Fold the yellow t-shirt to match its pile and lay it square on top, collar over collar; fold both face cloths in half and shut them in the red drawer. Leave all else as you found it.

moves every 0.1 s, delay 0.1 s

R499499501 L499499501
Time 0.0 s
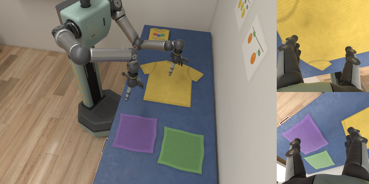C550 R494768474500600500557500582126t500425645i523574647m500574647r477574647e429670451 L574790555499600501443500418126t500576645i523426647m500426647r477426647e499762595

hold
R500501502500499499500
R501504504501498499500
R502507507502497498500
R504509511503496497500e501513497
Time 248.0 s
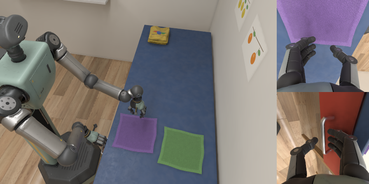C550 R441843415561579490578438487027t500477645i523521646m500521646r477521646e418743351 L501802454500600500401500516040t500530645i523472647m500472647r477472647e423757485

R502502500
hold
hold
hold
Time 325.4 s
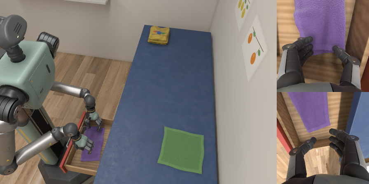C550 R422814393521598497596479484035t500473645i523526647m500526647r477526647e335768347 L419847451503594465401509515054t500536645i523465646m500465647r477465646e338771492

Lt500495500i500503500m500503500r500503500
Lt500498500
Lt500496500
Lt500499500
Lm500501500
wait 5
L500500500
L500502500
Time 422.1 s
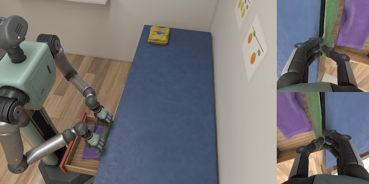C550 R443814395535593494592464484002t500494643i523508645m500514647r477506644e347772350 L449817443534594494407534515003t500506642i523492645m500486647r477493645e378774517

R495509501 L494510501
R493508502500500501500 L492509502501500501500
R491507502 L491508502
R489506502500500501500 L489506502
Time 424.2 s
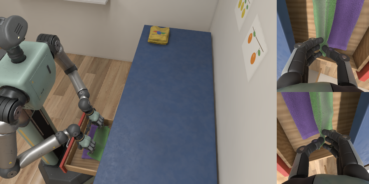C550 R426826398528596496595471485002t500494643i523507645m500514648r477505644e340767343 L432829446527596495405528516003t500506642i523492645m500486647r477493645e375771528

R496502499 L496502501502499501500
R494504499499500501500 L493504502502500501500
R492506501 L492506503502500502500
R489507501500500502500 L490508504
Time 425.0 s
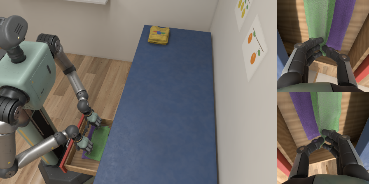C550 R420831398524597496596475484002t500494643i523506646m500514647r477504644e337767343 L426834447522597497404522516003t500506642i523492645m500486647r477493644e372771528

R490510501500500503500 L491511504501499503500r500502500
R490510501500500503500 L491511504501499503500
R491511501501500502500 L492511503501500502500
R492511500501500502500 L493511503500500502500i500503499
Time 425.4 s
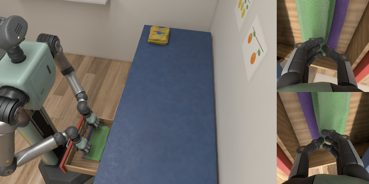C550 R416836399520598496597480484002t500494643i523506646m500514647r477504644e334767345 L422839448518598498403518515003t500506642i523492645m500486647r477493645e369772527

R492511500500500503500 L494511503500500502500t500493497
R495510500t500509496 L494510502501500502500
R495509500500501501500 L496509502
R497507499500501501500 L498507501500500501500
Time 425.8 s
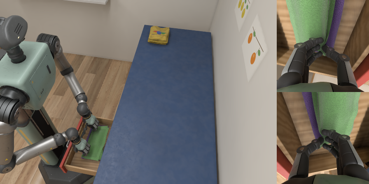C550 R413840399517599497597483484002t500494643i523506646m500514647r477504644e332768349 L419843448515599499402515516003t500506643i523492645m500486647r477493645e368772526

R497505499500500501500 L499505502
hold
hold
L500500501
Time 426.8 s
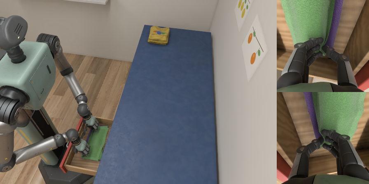C550 R413843399515599498597485483002t500494643i523506646m500514647r477504644e329768352 L419846448514599498402514516002t500506643i523492645m500486647r477494645e368772526

Rt500494501i500504501m500497499r500506502 Lt500506502i500497501m500503499r500496502
Rt500494501i500504501 Lt500506502r500496502
Rt500494502r500504501 Lt500505501i500498501
Rt500495501i500502500m500500499r500503500 Lt500505501i500498501m500499500r500497500
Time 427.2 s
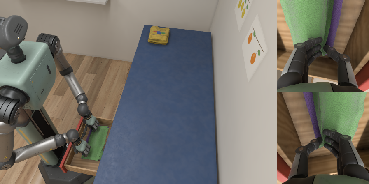C550 R413843399515599498598485483005t500489644i523510646m500512647r477509646e329768353 L419846449514599498402514516005t500511644i523489646m500488647r477490646e367772526

Ri500503500m500503500r500504500 L500499500t500505500i500497500m500497500r500496500
R500499500m500503500 Lt500502500r500497500
hold
Rt500499500i500502500 Lt500501500i500498500m500498500r500498500
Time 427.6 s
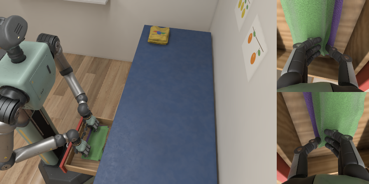C550 R413843399515599498598485483011t500485645i523513647m500513646r477513646e329768353 L419846449514599497402514516012t500516645i523487646m500487647r477487647e367772526

Rt500496500i500504500m500504500r500504500 L500499500t500503500i500496500m500496500r500496500
R500499500t500499500i500501500m500501500r500501500 L501499500t500501500i500498500m500498500r500498500
R501499500t500496500i500504500m500504500r500504500 L502499500t500504500i500496500m500496500r500496500
R502499499t500499500i500501500m500501500r500501500 Lt500502500i500499500m500499500r500499500
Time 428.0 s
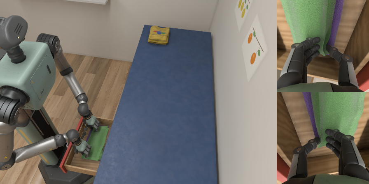C550 R413843399515599498597485483015t500483645i523516647m500516646r477516646e329768353 L419846449514599497402514516016t500518645i523484646m500484647r477484647e367772526

R501499499t500495500i500504500m500504500r500504500 L501499501t500505500i500496500m500496500r500496500
R500498500i500504500m500504500r500504500 Li500496500
R500496500 L500496501m500497500r500497500
R500494499 L500493501
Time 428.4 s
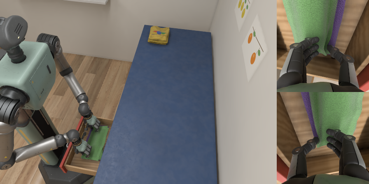C550 R414842399515599498597485483022t500479645i523519647m500519646r477519646e329769354 L420846449514599497402514517023t500521645i523480646m500480647r477480647e367772525

R499491499 L500491501
R500489499 L500489501
R501485498500500499500 L501485502500500499500
R502481497500500498500 L502482502
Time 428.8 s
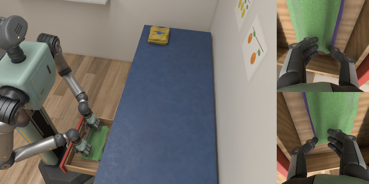C550 R414839398515599498597485483025t500478645i523521647m500521646r477521646e328768354 L420842449514599497402514517026t500523645i523479646m500479647r477479647e364772525

R503478496499500498500 L503478503500500498500
R503476496499500498500 L504475502500500497500
R503475497499500497500 L504475503500500497500
R503477497 L504477503
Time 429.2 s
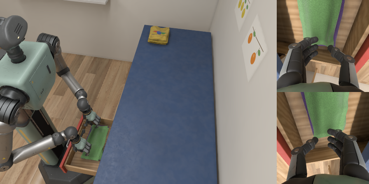C550 R415830397518598497597482484026t500478645i523521647m500521646r477521646e328767351 L422833450517599497403517517026t500523645i523479646m500479647r477479647e362772525

R504477496500500498500 L504477502499500498500e489501492
R503477497500500497500 L504477502499500497500
R503479497 L504479503
R503482497499500498500 L504482502500500498500
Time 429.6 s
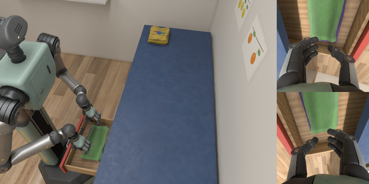C550 R417820395521598497596478484026t500478645i523521647m500521646r477521646e329766347 L424823451520598496404520517026t500523645i523479646m500479647r477479647e358772523

R502486498 L502486502
R502491498 L502491501
R501495499 L501495501
hold
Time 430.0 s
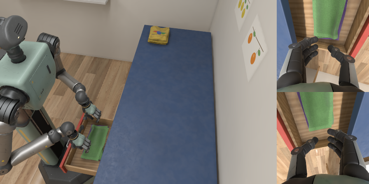C550 R418814394523597496596477484026t500478645i523521647m500521646r477521646e330766346 L425817452522598496404522517026t500523645i523479646m500479647r477479647e356772520

hold
hold
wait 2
R499500501
hold
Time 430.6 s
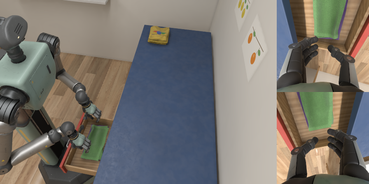C550 R418813394523597496596477484026t500478645i523521647m500521646r477521646e330766347 L425816452522598496404522517026t500523645i523479646m500479647r477479647e355773520

hold
hold
B495500500
B483501500
B469502500
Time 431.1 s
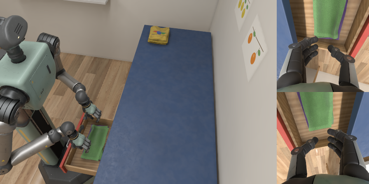C550 R418813394523597496596477484026t500478645i523521647m500521646r477521646e329766346 L425816452521598496404522517026t500523645i523479646m500479647r477479647e355773520

B460502500
B463501500
B476501499
R505502499500500500500
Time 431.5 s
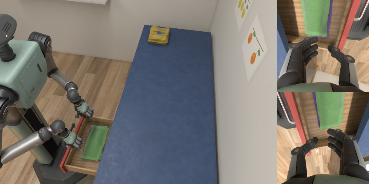C550 R402813397523597496596476484026t500478645i523521647m500521646r477521646e314766348 L409816455522597496404522517026t500523645i523479646m500479647r477479647e340772523

hold
L506502499
hold
L495498501500500499500
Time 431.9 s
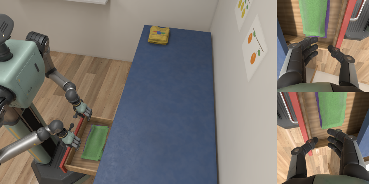C550 R402814397523597496596477484026t500478645i523521647m500521646r477521646e313766349 L409817454521598496404522517026t500523645i523479646m500479647r477479647e339773523

hold
hold
hold
hold
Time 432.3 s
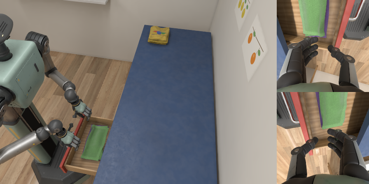C550 R401813397524597496596476484026t500478645i523521647m500521646r477521646e313766349 L408816455522597496404523517026t500523645i523479646m500479647r477479647e339772524

hold
R496499504500500498500 L499499505t500501500i500499500m500499500r500499500
R491499509499500496500 L500498511r500498500
R488499513499500495500 L501496517500500499500t500502500i500498500m500498500r500497500
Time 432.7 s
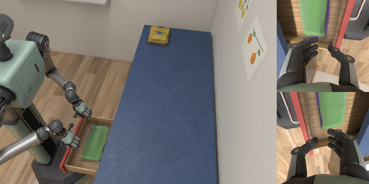C550 R401813398524597496596475484026t500478645i523521647m500521646r477521646e313765347 L408816455522597496404522517027t500523645i523478646m500479647r477479647e338772524

R485499515499500494500 L502496521i500499500r500499500
R482500517499500493500e559479456 L503497523t500504500i500496500m500496500r500497500
R482501515499500493500e559484475 L503497522500499499500i500497500
R480501518499500494500 L502496523
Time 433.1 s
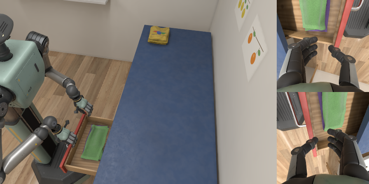C550 R394813403533594494593466484026t500478645i523521647m500521646r477521646e335757326 L409815464523597496404523517031t500525645i523476646m500476647r477476647e330770524

R479501520499500493500 L502496526t500503500i500497500m500497500r500497500
R478503521499499493500 L502497527500500499500
R477504521499499494500 L503497526t500504500i500496500m500496500r500496500
R475506523499500494500 L503497526500500499500t500502500i500498500m500498500r500498500
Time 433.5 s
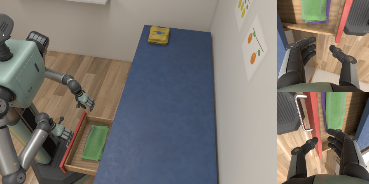C550 R386814410543590493589457485026t500478645i523521647m500521646r477521646e360755328 L410814474524597496404524516038t500528645i523473647m500473647r477473647e319767520

R476508522499500493500 L503497525t500504500i500496500m500496500r500496500
R479511520498500494500 L502497525t500502500i500498500m500498500r500498500
R482512518498500494500 L502498523501500498500t500505500i500496500m500496500r500496500
R487509513499500495500 L502499516
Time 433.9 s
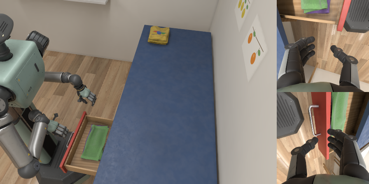C550 R376818419552585491584448486026t500478645i523521647m500521646r477521646e369762342 L411813485524597495404524516045t500532645i523469647m500469647r477470647e309765502

R495504507 L501499508
L500499502e500500507
R499501500 L500499501i500499500m500499500r500498500e499500511
R498506502500500498500 L500499506t500502500i500497500m500497500r500497500e499500497
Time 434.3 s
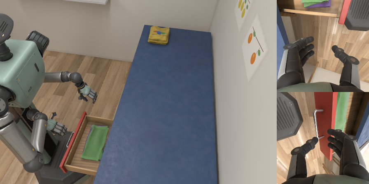C550 R372821423555583491582444486026t500478645i523521647m500521646r477521646e370764349 L411812489525597496405526516051t500535645i523467647m500467647r477467647e308764498

R498510504500500497500 L501499510e498499487
R499507503 Li500498500m500498500e499499495
Le500500508
L499500501500500500500e500500513
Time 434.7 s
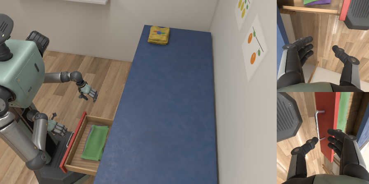C550 R372824424557581491580442486026t500478645i523521647m500521646r477521646e372765352 L412812492526597496405526516054t500536645i523464646m500464647r477465647e307764495

R500505502499500499500 L499500504t500503500i500497500m500497500r500497500e500500504
R500512504499500498500e512500512 L500499507t500501500i500500501m500500499r500499500e500500492
R501516505500500498500e516499515 L501499508t500504500i500497500m500497500r500497500e501500487
R501517504500500498500 L501500506t500501500i500500499m500499500r500500499e501500488
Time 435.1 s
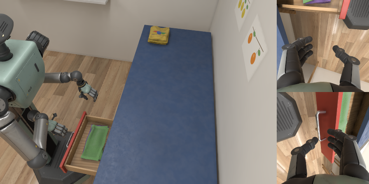C550 R372827424559580490579441487026t500478645i523521647m500521646r477521646e374765355 L412812494525597496405526516057t500538645i523463647m500463647r477463647e307764496

R501514503 L500500504t500504500i500497500m500496500r500497500
R500511502500500499500 Lt500504500i500497500r500497500
R500506501e507498507 L500499501
R499502501e505498503 Li500498500r500498500e500501505
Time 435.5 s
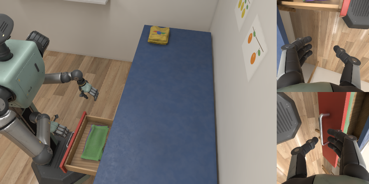C550 R373833426561579490578439487026t500478645i523521647m500521646r477521646e378765360 L412812495525597496405526516062t500541645i523461647m500461646r477461647e308764492

R500500500500500500500
hold
hold
hold
R500501500
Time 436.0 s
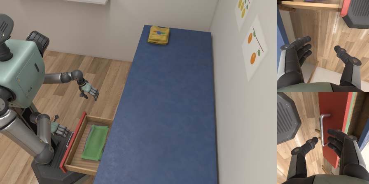C550 R373834426561579490578438487026t500478645i523521647m500521646r477521646e379764361 L412812495525597496405526516065t500543645i523459647m500460646r477459647e308764493

R501503500
R503506499
R505507499
R506508499
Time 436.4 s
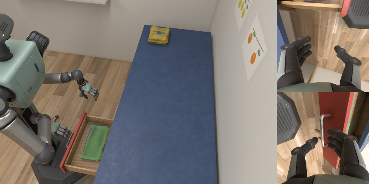C550 R374835426561579490578438487026t500478645i523521647m500521646r477521646e380764362 L412812495525597496405526516065t500543645i523459647m500460646r477459647e308764493

R506509499
R506510499e511495506
R506510499e512494506
R506509499e511495505
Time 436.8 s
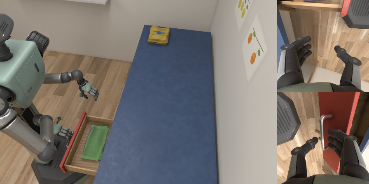C550 R377839425561579490578438487026t500478645i523521647m500521646r477521646e384763364 L412812495525597496405526516065t500543645i523459647m500460646r477459647e308764493

R504507499
R503506499
R503504499
R501502500
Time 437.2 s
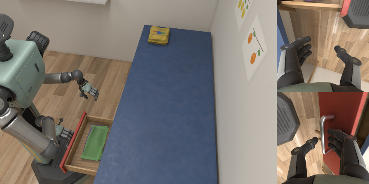C550 R379843425561579490578438487026t500478645i523521647m500521646r477521646e387761366 L412812495525597496405526516065t500543645i523459647m500460646r477459647e308764493

hold
hold
Rt500503500i500498500m500499500r500499500
Rt500506500i500495500m500495500r500495500
Ri500495500
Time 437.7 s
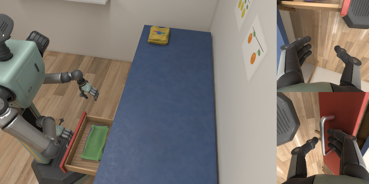C550 R380844425561579490578439487024t500479645i523520647m500520646r477520646e387761366 L412812495525597496405526516065t500543645i523459647m500460646r477459647e308764493

Ri500495500m500495500r500495500
Rt500504499i500498500m500499500r500499500
Rt500507497i500497499m500497499r500497499
Rt500502500i500498500m500499500r500499500
Rt500504500i500495500m500496500r500496500
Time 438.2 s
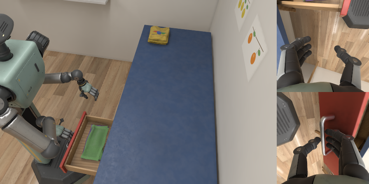C550 R379844425561579490578439487011t500486644i523515646m500515646r477515646e387761366 L412812495525597496405526516065t500543645i523459647m500460646r477459647e308764493

Rt500498501
Ri500501500m500496500r500496500
Rt500501500i500498499m500499500r500501500
Rt500510496i500494497m500496498r500496498
Rt500518492i500489496m500492496r500492496
Rt500522488i500487495m500488495r500488495
Rt500521489i500487495
hold
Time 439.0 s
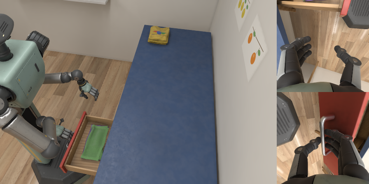C550 R380844425561579490578439487006t500488644i523512646m500512646r477512646e387761366 L412812495525597496405526516065t500543645i523459647m500460646r477459647e308764493

Rt500520490r500490496
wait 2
R500499500
R502499499
R506499498
R510499498
R516499496
